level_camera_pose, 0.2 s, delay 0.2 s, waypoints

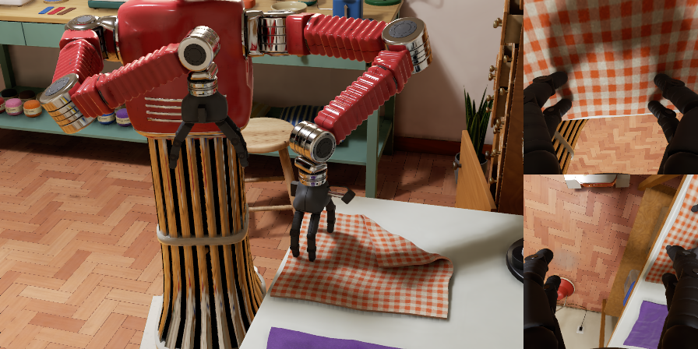R -140 678 1344, 0 100 0, 100 0 -3, 126, tips 18 -74 147, 18 74 147, -18 74 147, -18 -74 147. L 75 881 1330, 0 100 0, -41 0 -91, 98, tips 19 57 147, 18 -57 147, -18 -58 146, -18 57 146. Camera 1699, -2 47 88, 100 4 0
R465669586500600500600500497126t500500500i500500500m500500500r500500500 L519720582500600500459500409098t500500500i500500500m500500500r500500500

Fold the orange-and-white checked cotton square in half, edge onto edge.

L523710581500600500458500409070t500488500i500518500m500517500r500483500
